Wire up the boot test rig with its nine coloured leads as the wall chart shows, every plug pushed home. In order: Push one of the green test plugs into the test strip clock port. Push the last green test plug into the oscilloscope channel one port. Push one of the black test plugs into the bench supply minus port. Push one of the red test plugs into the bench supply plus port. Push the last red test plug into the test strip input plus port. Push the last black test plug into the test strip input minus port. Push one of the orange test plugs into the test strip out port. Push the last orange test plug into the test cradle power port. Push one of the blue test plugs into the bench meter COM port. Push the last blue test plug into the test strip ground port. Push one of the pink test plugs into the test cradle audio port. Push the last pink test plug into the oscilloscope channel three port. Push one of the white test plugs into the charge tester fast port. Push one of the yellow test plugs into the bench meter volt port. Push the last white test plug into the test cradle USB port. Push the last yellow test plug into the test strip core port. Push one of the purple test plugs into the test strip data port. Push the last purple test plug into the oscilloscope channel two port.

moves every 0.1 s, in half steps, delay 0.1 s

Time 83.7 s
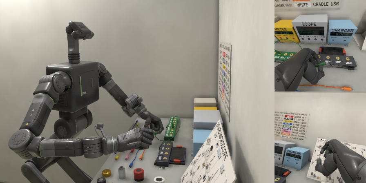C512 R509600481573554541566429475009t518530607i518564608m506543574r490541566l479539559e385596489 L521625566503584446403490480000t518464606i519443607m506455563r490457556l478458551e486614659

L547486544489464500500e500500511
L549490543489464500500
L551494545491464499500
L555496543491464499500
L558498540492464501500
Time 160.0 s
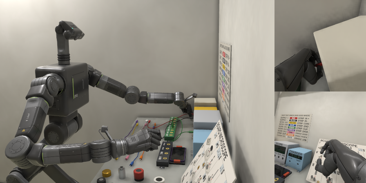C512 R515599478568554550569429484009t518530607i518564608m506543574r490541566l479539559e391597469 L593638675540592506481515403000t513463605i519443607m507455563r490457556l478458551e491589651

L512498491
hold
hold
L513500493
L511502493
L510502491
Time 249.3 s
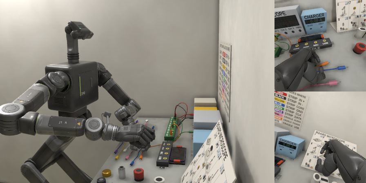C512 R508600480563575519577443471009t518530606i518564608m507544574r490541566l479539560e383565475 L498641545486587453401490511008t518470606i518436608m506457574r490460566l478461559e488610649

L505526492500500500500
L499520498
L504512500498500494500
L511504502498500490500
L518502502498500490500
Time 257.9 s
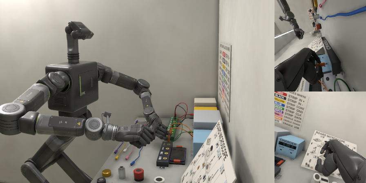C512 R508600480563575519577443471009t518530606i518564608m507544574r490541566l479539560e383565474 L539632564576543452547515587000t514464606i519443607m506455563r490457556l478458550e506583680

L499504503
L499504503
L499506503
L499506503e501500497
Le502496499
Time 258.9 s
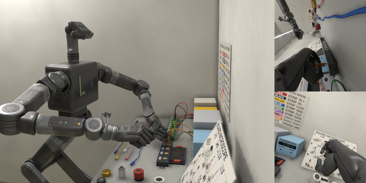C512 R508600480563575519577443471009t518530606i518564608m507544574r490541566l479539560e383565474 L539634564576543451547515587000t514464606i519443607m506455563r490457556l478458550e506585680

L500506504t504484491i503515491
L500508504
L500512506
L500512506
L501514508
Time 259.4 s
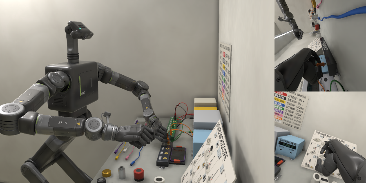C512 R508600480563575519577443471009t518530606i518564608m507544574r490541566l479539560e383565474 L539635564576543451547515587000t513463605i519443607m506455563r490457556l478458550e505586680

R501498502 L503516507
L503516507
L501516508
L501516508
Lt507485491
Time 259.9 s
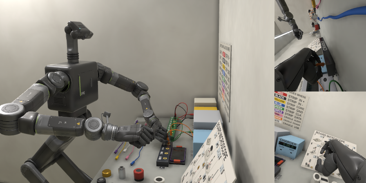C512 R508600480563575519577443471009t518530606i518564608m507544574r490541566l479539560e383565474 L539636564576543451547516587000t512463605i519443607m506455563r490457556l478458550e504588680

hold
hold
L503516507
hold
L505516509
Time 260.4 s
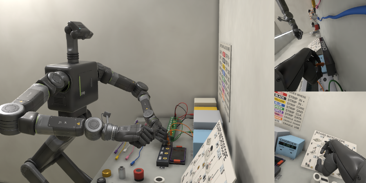C512 R508600480563575519577443471009t518530606i518564608m507544574r490541566l479539560e383565474 L539636564576543451547516587000t513463605i519443607m506455563r490457556l478458550e504588680

hold
L503510507
hold
hold
L500506506
L500502504t504488494i502512493
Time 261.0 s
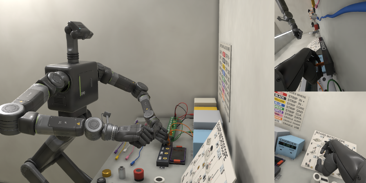C512 R508600480563575519577443471009t518530606i518564608m507544574r490541566l479539560e383565474 L540637564576543451547516587000t514463605i519443607m506455563r490457556l478458550e503589680

L500500504t501496498i500505498
Lt500501500i500499500
hold
Lt500502500i500499500
Lt500503501i500499500
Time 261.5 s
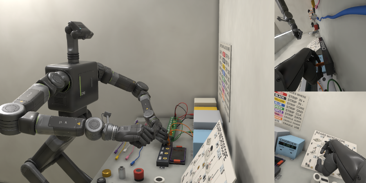C512 R508600480563575519577443471009t518530606i518564608m507544574r490541566l479539560e383565474 L540637565576543452547515587001t514464605i519440608m506455563r490457556l478458550e504588680

Lt501505500i500496499m500501502r500501501l500501501
Lt502504501i499495500m500501506r500501502l501503503
Lt503503500m500502507r500502506l500501504
Lm500501507r500501504l500501503
Lt502501500i500501500m500500506r500502506l500500506
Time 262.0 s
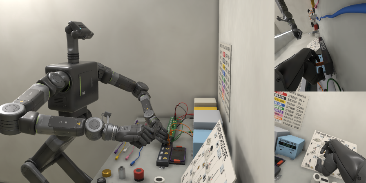C512 R508600480563575519577443471009t518530606i518564608m507544574r490541566l479539560e383565474 L540637565576543452547515587009t516469606i518435608m506457569r490458560l478460554e504588680

Li500501500r500501505
hold
Lr500500502
Lr500500501l501500501
L495496504
L477490513
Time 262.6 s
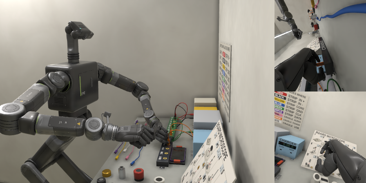C512 R508600480563575519577443471009t518530606i518564608m507544574r490541566l479539560e383565474 L540637565576543452547515587009t517470606i518436608m506457574r490460566l478461559e504588680

L460478524
L450454526499498503500
L448436520497494508500
L452446503494488517500
L457466489492482524500
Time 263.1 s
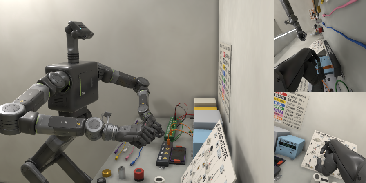C512 R508600480563575519577443471009t518530606i518564608m507544574r490541566l479539560e383565474 L530628569576545453545517588009t517470606i518436608m506457574r490460566l479461560e506579685

L463480482491478527500e511498472
L467484481490476530500e509508467
L469488480488476530500i500501500e504516466
L471492479489478528500
L472494477489478528500
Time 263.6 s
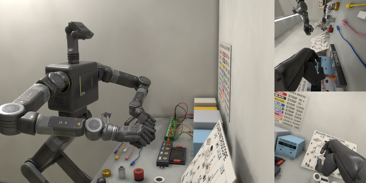C512 R508600480563575519577443471009t518530606i518564608m507544574r490541566l479539560e383565474 L520623565571560463520533592009t517470606i518436608m506457574r490460566l479461560e509579679

L472496478490476530500
L471496479490476530500
L471496479489478528500
L472496478489478528500
L474496478489476528500
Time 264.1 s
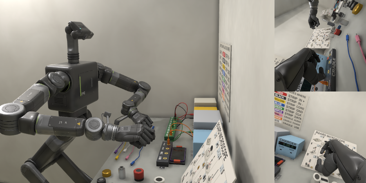C512 R508600480563575519577443471009t518530606i518564608m507544574r490541566l479539560e383565474 L512623559560575470490544589009t517470606i518436608m506457574r490460566l479461560e507587670

L474496478489476528500
L472496478489478528500e487524460
L473496480489478528500e487522460
L473496480490476530500
L473498480490476530500
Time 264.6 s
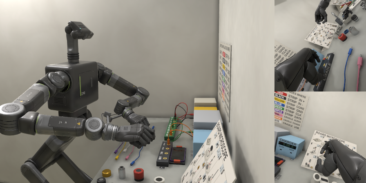C512 R508600480563575519577443471009t518530606i518564608m507544574r490541566l479539560e383565474 L504623553544586473460545580009t517470606i518436608m506457574r490460566l479461560e503594659

L475496480489478528500
L473498480489478528500
L473498480489478528500
L473496480490476530500
L476498481490476530500
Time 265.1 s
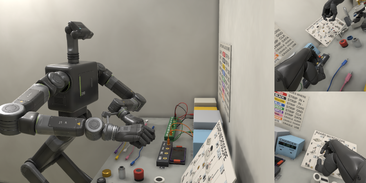C512 R508600480563575519577443471009t518530606i518564608m507544574r490541566l479539560e383565474 L496623547525593472433537564009t517470606i518436608m506457574r490460566l479461560e497602649

L475500480489478528500e473518463
L473500480489478528500
L476502481489478528500
L476506481490478530500
L478512481490476530500
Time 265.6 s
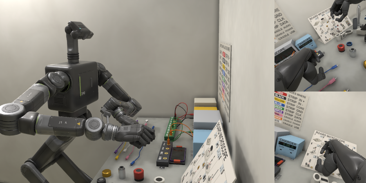C512 R508600480563575519577443471009t518530606i518564608m507544574r490541566l479539560e383565474 L489623541506594466413521544009t517470606i518436608m506457574r490460566l479461560e489608640

L479520480491478527500
L486534482492480523500
L494542485492484518500
L501544491494490513500e484512502
L507540497
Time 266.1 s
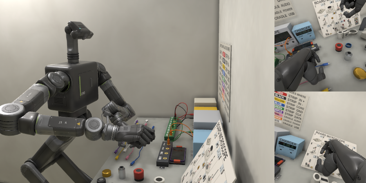C512 R508600480563575519577443471009t518530606i518564608m507544574r490541566l479539560e383565474 L484631535491591459403502525009t517470606i518436608m506457574r490460566l479461560e479614635

L507524502
L501508502
hold
hold
L505496507500508500500
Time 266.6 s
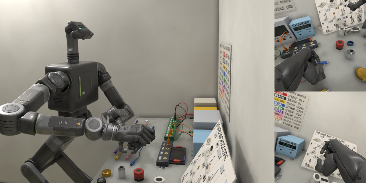C512 R508600480563575519577443471009t518530606i518564608m507544574r490541566l479539560e383565474 L485637534490590457403500524009t517470606i518436608m506457574r490460566l479461560e478615637

L511496513500514500500
L517496517500518500500
L515498518500520500500
L515498516500518500500
L509496513500512500500
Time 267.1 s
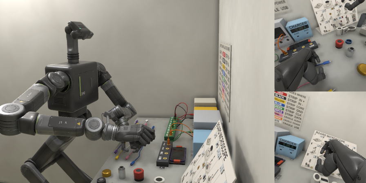C512 R508600480563575519577443471009t518530606i518564608m507544574r490541566l479539560e383565474 L487636537484590459407500536009t517470606i518436608m506457574r490460566l479461560e482614642

L505496507498506501500
L501498504
hold
hold
L500508489500502500500
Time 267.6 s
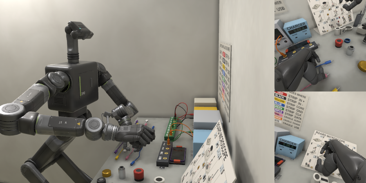C512 R508600480563575519577443471009t518530606i518564608m507544574r490541566l479539560e383565474 L489636538482590460409500541009t517470606i518436608m506457574r490460566l479461560e484613645

L501518476503502501500
L502524467503500503500
L504524466501500504500e496494467
L504528473e497494475
L503530480501500502500
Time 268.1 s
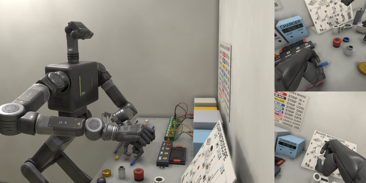C512 R508600480563575519577443471009t518530606i518564608m507544574r490541566l479539560e383565474 L489641532480590462409497542009t517470606i518436608m506457574r490460566l479461560e483613639

L500528489
L499522498
L499512503
Lt500499500
L500502504500500500500
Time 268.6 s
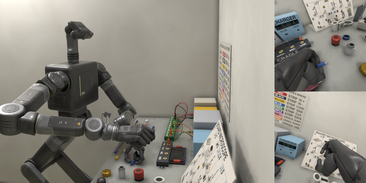C512 R508600480563575519577443471009t518530606i518564608m507544574r490541566l479539560e383565475 L489647529479590462409497542009t517470606i518437607m506457574r490460566l479461560e481613637

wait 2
L499506503
L499508503
L500510504
Lt500498500i500502501
L498510505t500496500i500504501
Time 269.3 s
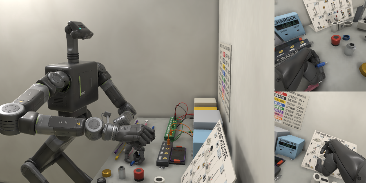C512 R508600480563575519577443471009t518530606i518564608m507544574r490541566l479539560e383565475 L490648529479590461409497542007t517469606i518437607m506457574r490460566l479461560e481613637

L498512505
Lt500496500i500504501
Li500503501
Li500504501
L498514505t500500499i500501500
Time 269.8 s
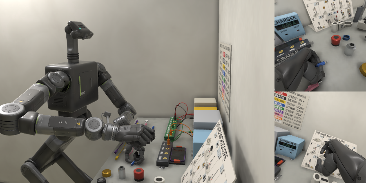C512 R508600480563575519577443471009t518530606i518564608m507544574r490541566l479539560e383565475 L490648529480590461409498542001t518465606i518441607m506457574r490460566l479461560e481613637

Lt500494496i501507497m500500498r500500498l500500498
Lt501487493i502512494m500500497r500500497
Lt501486493i502513494m500500497l501500497
Lt502486493i503513494m500500497r500500497
Lt501486493m500500497r500500497l501500498
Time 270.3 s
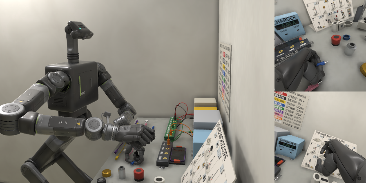C512 R508600480563575519577443471009t518530606i518564608m507544574r490541566l479539560e383565475 L490648529480590461409498542000t519464604i522442606m506457571r490460563l479461557e481613637

L497510503i499514492m500500497l500500498
Li503513494m500500497r500500497l500500498
hold
L501496502500500500500t502486493m500500497r500499497l500499498
L500484504501500502500
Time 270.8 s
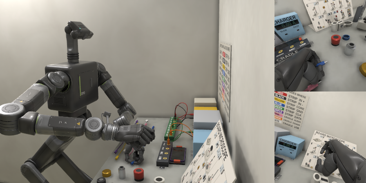C512 R508600480563575519577443471009t518530606i518564608m507544574r490541566l479539560e383565475 L489648528480590461409498542000t518463605i519443606m506457566r490460559l479461554e481613637

L500468504501500502500
L501448508t501490495i502510495m500499498r500499498l500499498
L507434512500496500500t501495497i501505497
L519430531498486501500t501495498i501505498e519488510
L533436552496476501500m500499499r499499499l500499499e519494527
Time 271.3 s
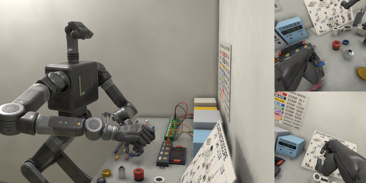C512 R508600480563575519577443471009t518530606i518564608m507544574r490541566l479539560e383565474 L490636531480590461408497540000t518464605i519443607m506456563r490459556l478459551e483612637

L546454568494470500500t501494497i501506497e512504542
L552472579494466500500t501492496i501508496r499498500e502510551
L553482582494464502500t501490495i502509495r500499500e497512555
L552486581494464502500t501488494i502511493e496510551
L553486582494462502500t502487493i503512492e496508551
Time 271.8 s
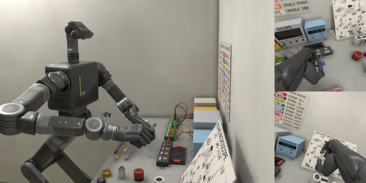C512 R508600480563575519577443471009t518530606i518564608m507544574r490541566l479539560e383565475 L504627549492587452401497511000t518464605i519443607m506455562r490457556l478458551e486612648

L552484581494462500500t502486492i503513491e496506546
L554484580494464500500i503513492e496504545
L557486581494464500500t502484492i503514492e495502543
L557488581494462502500t502486493i503513493e496500540
L558490578494462502500t501489495i502511494e495500538
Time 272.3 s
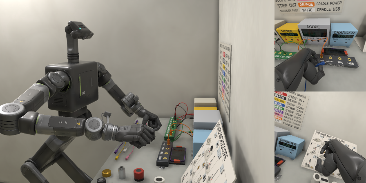C512 R508600480563575519577443471009t518530606i518564608m507544574r490541566l479539560e383565475 L519623571509584447403496477000t518463605i519443607m506455562r490457556l478458551e485614662

L562494577494464500500t501491496i502510495e497498536
L564498576494464500500t501494498i502507497e498498533
L569500579494462502500i501507497e498498529
L570502576496462501500e499496524
L570506576496462501500t501493497i501507496e500494522
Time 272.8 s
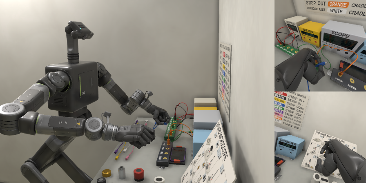C512 R508600480563575519577443471009t518530606i518564608m507544574r490541566l479539560e383565474 L537622591526581448416492446000t518464606i519443608m506455562r490457556l478458551e484613672

L572506575496462501500e503494518
L571506573494464500500e505494513
L574504574494464500500e505494509
L572506575496462501500e508492503
L570506571496462501500t500492496i501508496e512490498
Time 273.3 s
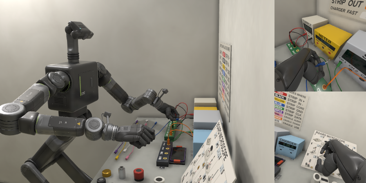C512 R508600480563575519577443471009t518530606i518564608m507544574r490541566l479539560e383565474 L557624611541579455439488421000t518464606i519443607m506455562r490457556l478458551e484612676

L567510568497464503500t500490495i501510495e516488492
L562516562500466506500t501492496i501507496e521488483
L547528538506472515500t501491495i502509495e526486468
L530540516510480522500t501489494i502510494
L516538502512486521500t501487493i502512493
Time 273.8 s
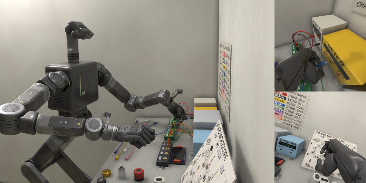C512 R508600480563575519577443471009t518530606i518564608m507544574r490541566l479539560e383565475 L573630626546584470467485407000t518464606i519443607m506455562r490457556l478458551e489608672

L508534499512488519500t501492496i502508496
L506526500508492516500t501493497i500507497
L504518500506494510500i497507496
L501508502504498505500
L498502501501500502500
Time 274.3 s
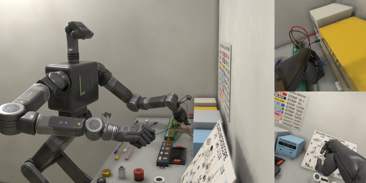C512 R508600480563575519577443471009t518530606i518564608m507544574r490541566l479539560e383565475 L575638626535592481477489403000t517464606i518443608m506455562r490457556l478458551e494605662

L499498503
hold
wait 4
L503498501500494500500
L506498500501490502500
L506498500
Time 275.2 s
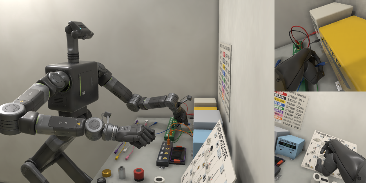C512 R508600480563575519577443471009t518530606i518564608m507544574r490541566l479539560e383565475 L575638626535592482478489403000t518464606i518443608m506455562r490457556l478458551e495605661

L507498502500498500500
L507500502
L506498500
L506498500
L506496500
